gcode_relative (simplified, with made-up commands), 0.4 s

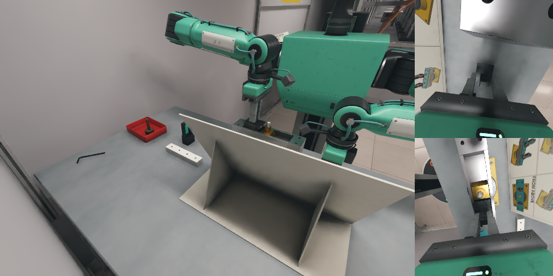R 433 -116 166, -1 -1 -100, 100 0 -1, 16. L 435 131 40, 0 0 -100, -100 0 0, 36. Base. Camera 992 121 474, -66 -51 -55, -60 80 -2

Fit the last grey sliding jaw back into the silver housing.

T1 G91 G1 X0.6 Y0.2 Z-5.4 A0.0 B0.0 C0.0 S0.0
T2 G91 G1 X-0.1 Y-0.1 Z-2.2 A0.0 B0.0 C0.0 S0.0
